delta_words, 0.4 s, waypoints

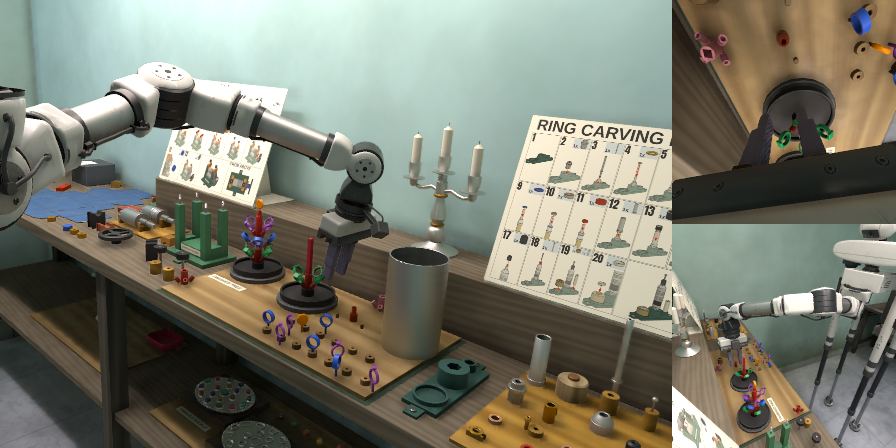R 23 375 1018, -18 97 14, -64 -1 -77, 29. Camera 461, 2 27 96, 100 -7 0

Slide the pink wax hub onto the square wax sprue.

R right 1 up 5 near 1 tipnear 1 cw 6
